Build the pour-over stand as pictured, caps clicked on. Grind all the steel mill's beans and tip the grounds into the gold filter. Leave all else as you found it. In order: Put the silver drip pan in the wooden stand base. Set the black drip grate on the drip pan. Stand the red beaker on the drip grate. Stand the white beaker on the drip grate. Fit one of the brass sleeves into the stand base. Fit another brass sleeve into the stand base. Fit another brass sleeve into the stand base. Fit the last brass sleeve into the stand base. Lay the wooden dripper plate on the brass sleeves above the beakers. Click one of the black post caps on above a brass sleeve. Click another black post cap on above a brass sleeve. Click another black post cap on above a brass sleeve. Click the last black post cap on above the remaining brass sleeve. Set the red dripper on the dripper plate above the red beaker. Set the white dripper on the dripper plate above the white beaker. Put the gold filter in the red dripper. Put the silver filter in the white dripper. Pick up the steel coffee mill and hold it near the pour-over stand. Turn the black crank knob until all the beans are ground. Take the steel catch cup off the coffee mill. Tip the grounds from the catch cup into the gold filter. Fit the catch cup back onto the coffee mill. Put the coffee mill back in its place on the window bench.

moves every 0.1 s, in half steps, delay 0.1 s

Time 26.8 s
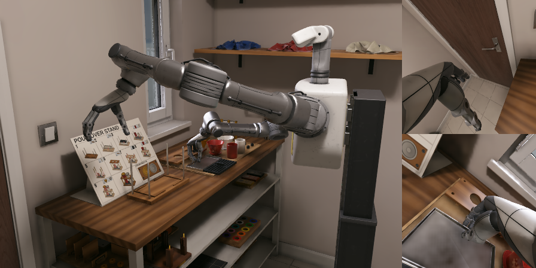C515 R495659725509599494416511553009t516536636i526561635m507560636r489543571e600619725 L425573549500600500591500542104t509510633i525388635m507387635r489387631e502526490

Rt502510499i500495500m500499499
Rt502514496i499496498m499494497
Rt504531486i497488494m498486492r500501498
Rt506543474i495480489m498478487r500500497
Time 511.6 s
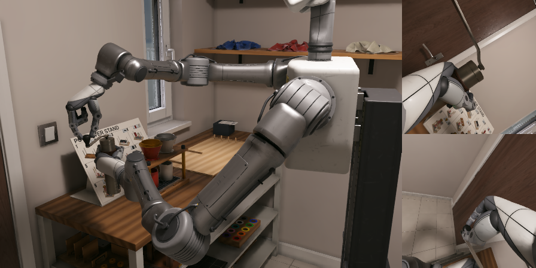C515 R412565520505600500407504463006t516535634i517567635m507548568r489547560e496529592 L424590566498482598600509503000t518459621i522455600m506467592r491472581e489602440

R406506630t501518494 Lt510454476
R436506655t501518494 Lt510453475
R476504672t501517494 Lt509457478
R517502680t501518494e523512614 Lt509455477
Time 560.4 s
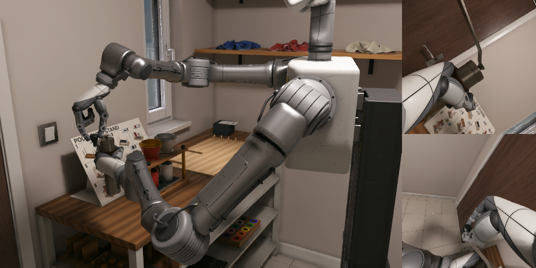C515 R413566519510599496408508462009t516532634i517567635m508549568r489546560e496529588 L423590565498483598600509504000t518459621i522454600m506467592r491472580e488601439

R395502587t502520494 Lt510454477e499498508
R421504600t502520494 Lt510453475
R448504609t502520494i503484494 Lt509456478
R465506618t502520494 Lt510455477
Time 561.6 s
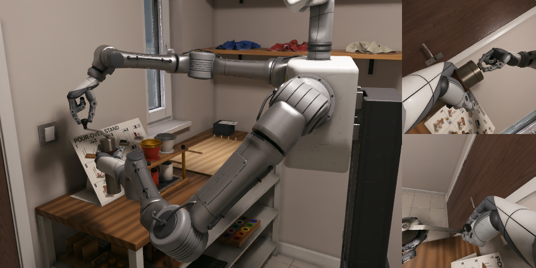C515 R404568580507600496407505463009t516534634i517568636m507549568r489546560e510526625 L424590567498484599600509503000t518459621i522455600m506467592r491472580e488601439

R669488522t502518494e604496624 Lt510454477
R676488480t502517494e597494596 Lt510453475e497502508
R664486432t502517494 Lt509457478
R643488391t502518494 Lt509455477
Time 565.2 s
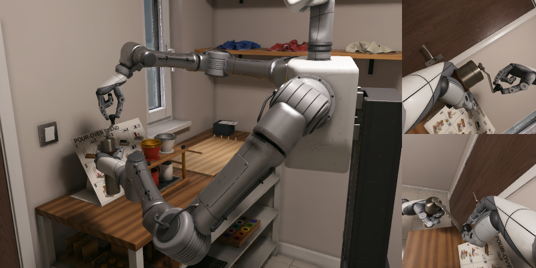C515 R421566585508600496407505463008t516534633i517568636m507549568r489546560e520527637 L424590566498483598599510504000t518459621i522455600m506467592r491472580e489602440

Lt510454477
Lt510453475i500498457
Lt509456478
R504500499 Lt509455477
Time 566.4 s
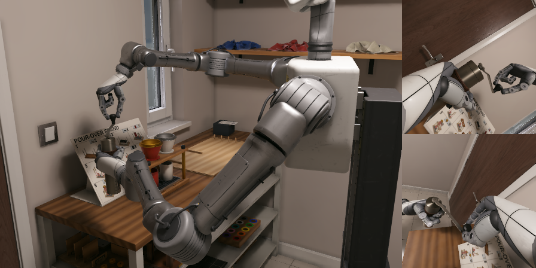C515 R422566585508600496407506463008t516534633i517568636m507549568r489546560e520527637 L424590566498483598599510504000t518459621i522455600m506467592r491472580e489602440

Lt510454477
Lt510453475
Lt509456478
Lt509455477
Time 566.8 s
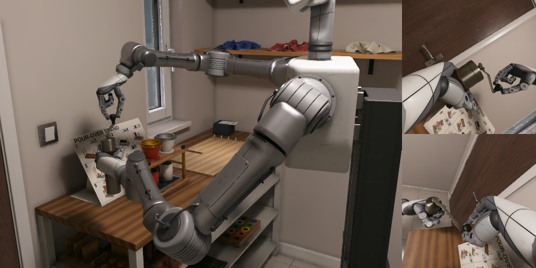C515 R422566585508600496407506463008t516534633i517568636m507549568r489546560e520527637 L424590566498483598599510504000t518459621i522455600m506467592r491472580e489602440

Lt510454476
Lt510453475
Lt509456478
Lt509455478
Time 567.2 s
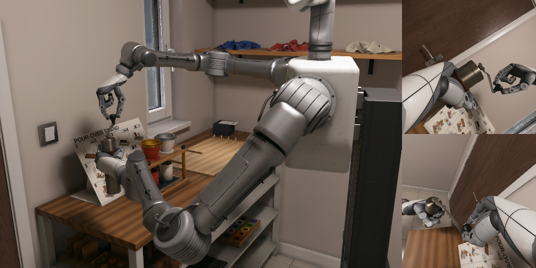C515 R422566585508600496407506463008t516534634i517568636m507549568r489546560e520527637 L424590566498483598599510504000t518459621i522455600m506467592r491472580e489602440

Lt510454476
Lt510453475m499489465
Lt509456478
Lt509455477
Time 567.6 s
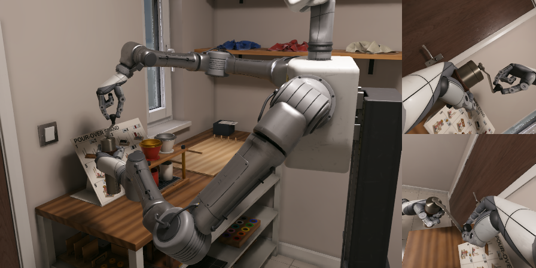C515 R422566585508600496407506463008t516534634i517568636m507549568r489546560e520527637 L424590566498483598599510504000t518459621i522455600m506467592r491472580e489602440

Lt510454476
Lt510453475
Lt509457478
Lt509455478
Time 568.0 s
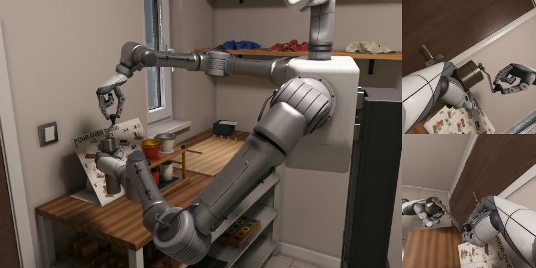C515 R422566585508600496407506463008t516534634i517568636m507549568r489546560e520527637 L424590566498483598599510504000t518459621i522455600m506467592r491472580e489602440

Lt510454477m500489465
Lt510453475
R523498498t504517495 Lt509456478
R557494498t504517495 Lt509455477
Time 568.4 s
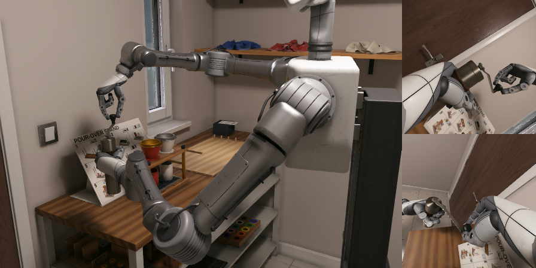C515 R422566585508600496407506463008t516534634i517568636m507549568r489546560e520527638 L424590566498483598599510504000t518459621i522455600m506467592r491472580e489602440

R598490483t504517495 Lt510454476
R632486452t505517495 Lt510453475
R637486413t505518495e537490531 Lt509456478
R616486374t505518495 Lt509455477
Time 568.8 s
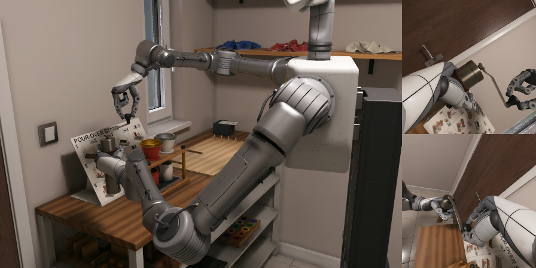C515 R443565578507600496407505463008t516534634i517569636m507549568r489546560e531526647 L424590566498483598599510504000t518459621i522455600m506467592r491472580e489602440

R574490345t505517495 Lt510454476r502483470
R531492327t505517495 Lt510453475
R484496329t505517495i503480493 Lt509457478
R443496338t505517495e397496370 Lt509455478
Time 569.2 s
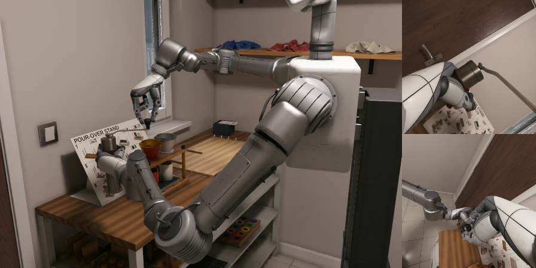C515 R456563547507600496407505463008t516534634i517569636m507549568r489546560e516525632 L424590566498482598599510504000t518459621i522455600m506467592r491472580e489602440

R407498360t505517495e409496360 Lt510454477e495496503
R375502389t505518494e424500357 Lt510453475
R350506429t505518494i502481493e442504368 Lt509456478
R334506475t505518494 Lt510455477e499498508
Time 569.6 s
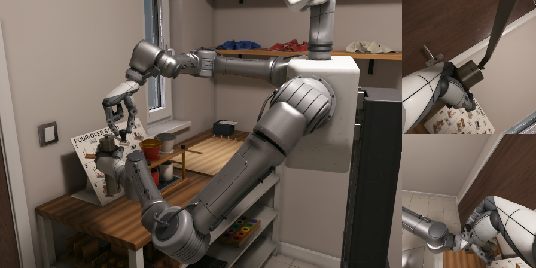C515 R438564522509600497407507463009t516534634i517568636m507549568r489546560e502524610 L424590565498483598599509504000t518459621i522455600m506467592r491472580e488601439

R340506518t505518494 Lt510454476r501483470
R362508557t506519494i503483494 Lt510453475
R382504579t506519494 Lt509456478
R419504581t506519494 Lt509455477m499489465
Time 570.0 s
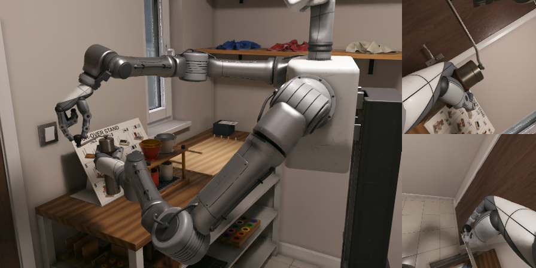C515 R403567524510599496408508462009t516532634i517567635m508549568r489546560e495525583 L423590566498483598600509503000t518459621i522454600m506467592r491472580e488601440

R455502569t505519494 Lt510454476
R475498563t505520494 Lt510453475
R479500563t505519494 Lt509457478
R479502561t505519494 Lt509455477
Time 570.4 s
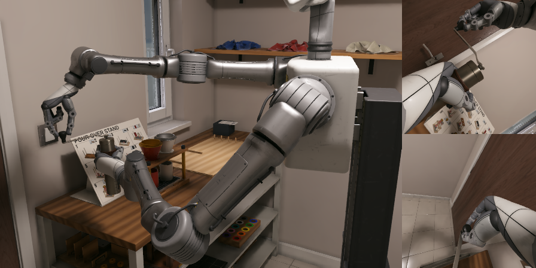C515 R393567536509600496407507463009t516532634i517567635m507549568r489546560e494525579 L424590566498483598600509503000t518459621i522454600m506467592r491472580e489601440

R483502562t505519494 Lt510454477
R497500577t506520494i502484495e504492503 Lt510453475
R514498594t506520494e505502584 Lt509457478r501483471
R523500612t506521494i502486495e511514608 Lt509455477
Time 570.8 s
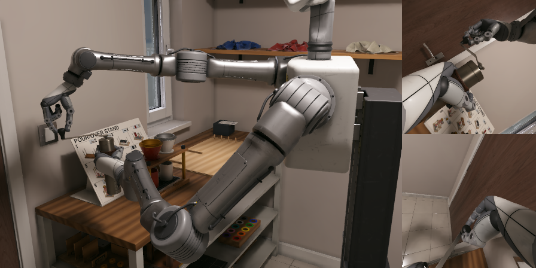C515 R388568550508600496407506463010t515531634i517566635m508549568r489546560e495523581 L423590565499483598600508503000t518459621i522454600m506467592r491472580e488600439

R537498612t506521494 Lt510454476
R557496603t506520494 Lt510453475
R572494596t506520494i502484495 Lt509457478
R592494587t506519494i503482494 Lt509455478
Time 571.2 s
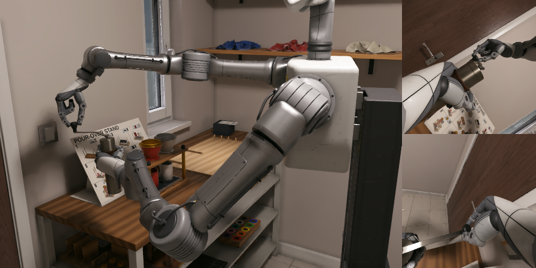C515 R393568570507600496407505463009t516533634i516568635m508549568r489546560e499526602 L424591567499484599600508503000t518459621i522454600m506467592r491472580e488600439

R623492575t506519494 Lt510454477
R650490557t506518494e602506644 Lt510453475m500489465
R669488522t506518494e604496622 Lt509456478
R672488480t506518494e591494591 Lt510455477
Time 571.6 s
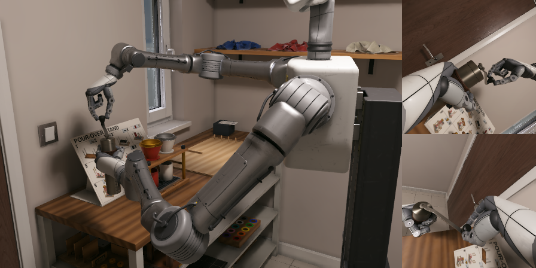C515 R420566585506600496407504463008t516534634i516568635m508549568r489546560e522528640 L424590566498483599599510504000t518459621i522455600m506467592r491472580e488601439

R661488429t506518494e563494556 Lt510454476
R638488388t506518494e520492516 Lt510453475
R600492357t506518494e474494477 Lt509456478e495498505
R561492336t506518494e432494439 Lt509455478
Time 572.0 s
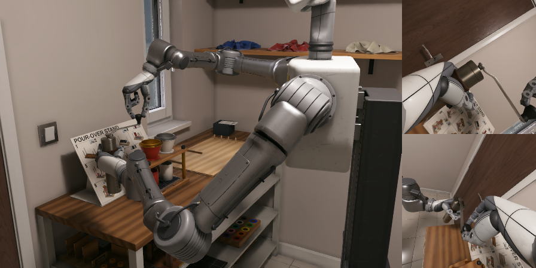C515 R451563570506600496407504463008t516534634i516568635m508549568r489546560e529526645 L424590566498483598599510504000t518459621i522455600m506467592r491472580e489602440

R514494328t505518495e402496401 Lt510454476r500483471
R473496331t505517495e394498378 Lt510453475
R430500345t505517495e400500365 Lt509456478e493494503
R395502370t505517494e417500361 Lt509455477
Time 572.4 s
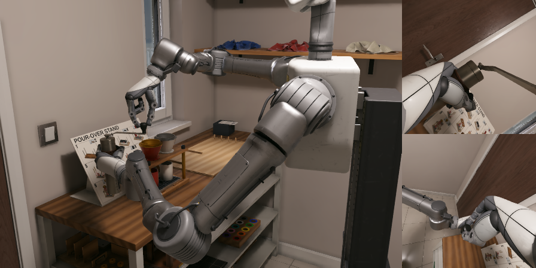C515 R451563535508600496407506463008t516534634i516568635m508549568r489546560e508525622 L424590566498483598599509504000t518459621i522455599m506467592r491472580e489602440

R362504407t505518494e434502367 Lt510454476
R345506446t505518494 Lt510453475e495496505
R343508495t506518494 Lt509456478
R350510532t506519494e477500402 Lt509455478
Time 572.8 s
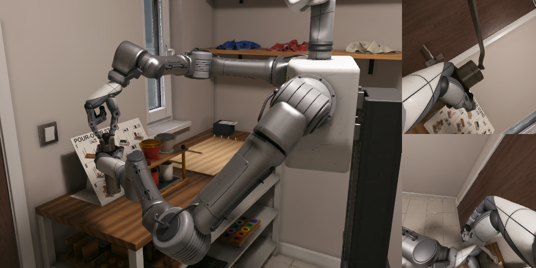C515 R422565517510599497408508463008t516533634i517567635m508549568r489546560e497525595 L424590565498482598599509504000t518459621i522454599m506467592r491472580e489602440

R375506563t506519494e487498425 Lt510454476
R398504584t505519494i502484495e490502431 Lt510453475
R418504595t505519494e492500430 Lt509456478
R444506608t506519494 Lt509455477m499489465
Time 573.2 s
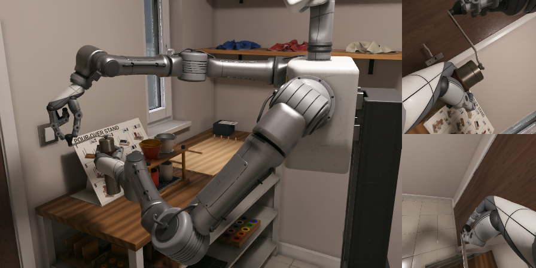C515 R396567530510599496408507462008t516533634i517567635m508549568r489546560e495524580 L423590566498482598600508503000t518459621i522454600m506467592r491472580e489602440

R463504615t506519494 Lt510454476
R483504621t506519494 Lt510453475
R506502615t506519494 Lt509457478
R529498611t506519494 Lt509455478
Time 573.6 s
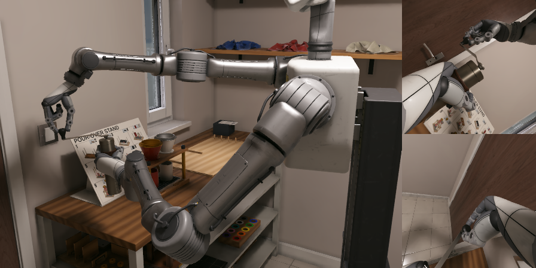C515 R388568550509600495407506463008t516533634i517567635m508549568r489546560e494523575 L424590566498482598600508503000t518459621i522454600m506467592r491472580e488601440

R543498613t506519494 Lt510454477
R566496609t506519494 Lt510453475
R590494601t506518494e560516655 Lt509456478
R617492588t506518494i503483494e582512659 Lt510455477
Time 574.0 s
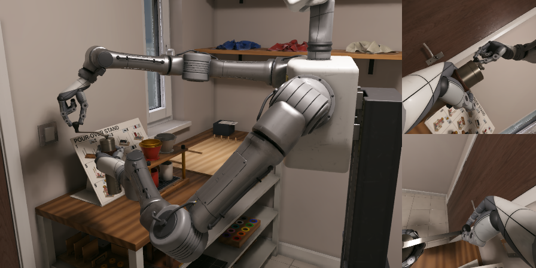C515 R397568574507600496407505463008t516534634i516568636m508549568r489546560e504528614 L424591567498484599600508503000t518459621i522454600m506467592r491472580e488600439

R647490567t505518494e597508651 Lt510454476
R669488534t505517495i503482494e608504635 Lt510453475r501483471
R679488489t505517495e599500605 Lt509456478m500489465
R668488444t505517495e577496570 Lt509455477
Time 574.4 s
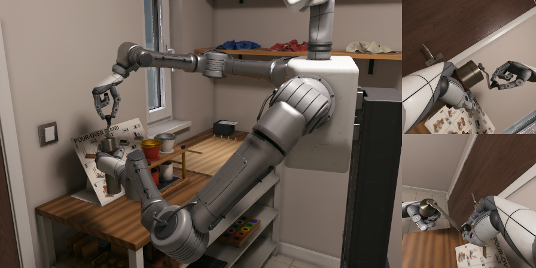C515 R426565585506600496407504463007t516535634i516568636m508549568r489546560e526528643 L424590566498484599599510504000t518459621i522455600m506467592r491472580e488601439

R648488398t505517495e536492529 Lt510454476e499500508
R615492366t505517495e488496490 Lt510453475
R576494337t505517495e442496449 Lt509457479e493496505
R531494325t505517495e411494417 Lt509455478
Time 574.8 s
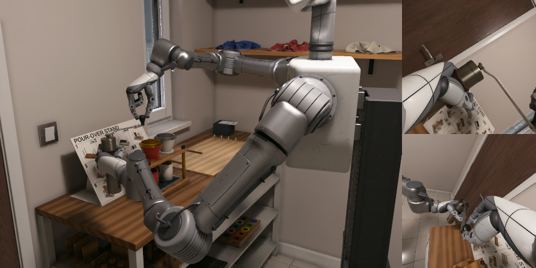C515 R452563568506600496407504463008t516534634i516568636m508549568r489546560e530527646 L424590566498483598599510504000t518459621i522455599m506467592r491472580e489602440

R486498325t505518494e395496384 Lt510454476e489494502
R443498338t505518494e397498368 Lt510453475
R405502361t505518494e409500358 Lt509456478e491494503
R372504394t505518494e430502366 Lt509455477
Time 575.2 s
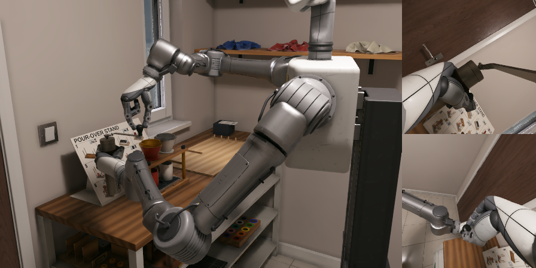C515 R450563534508600496407506463008t516534634i516567636m508549568r489546560e510526624 L424590566498482598600509504000t518459621i522454599m506467592r491472580e489602440

R349508435t505518494 Lt510454476
R339508478t505518494 Lt510453475
R349508524t505518494 Lt509457478
R364508557t505519494e481496411 Lt509455478
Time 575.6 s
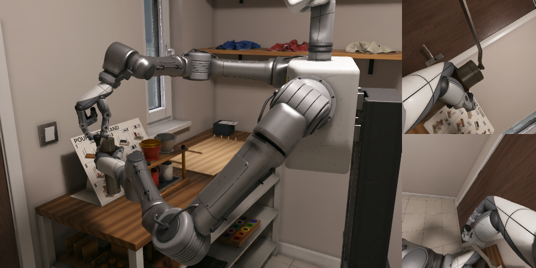C515 R416566518510599496408508463008t516533634i517567635m508549568r489546560e496526591 L423590565498482598600509504000t518459621i522454599m506467592r491472580e489602440

R395506577t505519494e491492433 Lt510454477
R424502586t505519494i502484495e495496448 Lt510453475
R440502589t505519494 Lt509456478
R456504612t505519494 Lt510455477
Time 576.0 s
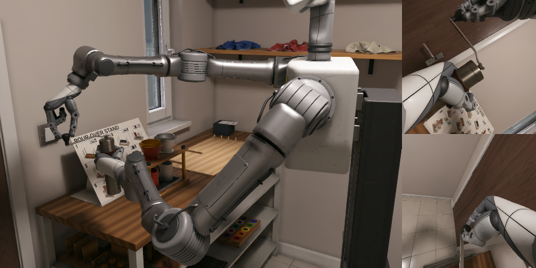C515 R394567533509599496408507463008t516533634i517567635m508549568r489546560e494523578 L424590566498482598600508503000t518459621i522454600m506467592r491472580e489601440

R476506646t505519494 Lt510454476
R500504648t505519494 Lt510453475
R525502620t505519494 Lt509456478
R541498592t505519494 Lt509455477
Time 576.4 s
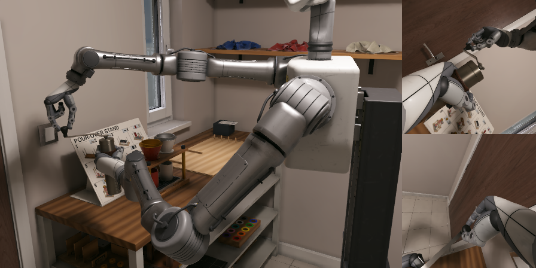C515 R389568559508600495407506463008t516533634i517567636m508549568r489546560e496525589 L424591566498483598600507503000t518459621i522454600m506467592r491472580e488601440

R547498579t505519494 Lt510454476m499489465
R556496573t505519494 Lt510453475
R584494576t505519494 Lt509457478
R614494579t505519494i503483494e576514645 Lt509455478i498498457
